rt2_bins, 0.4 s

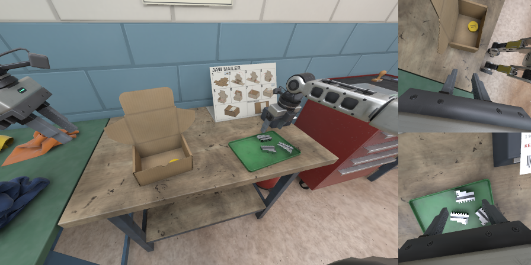R 504 -443 88, 15 1 -99, 8 -100 0, 78. L 442 236 240, 5 -34 -94, -99 -14 0, 34. Base. Head -13 39. Camera 123 -20 446, 75 -18 -63, -23 -97 0

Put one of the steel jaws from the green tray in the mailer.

0 133 127 101 128 129 122 73 128 128 128 128 128 128 176 128 128 128 128 128
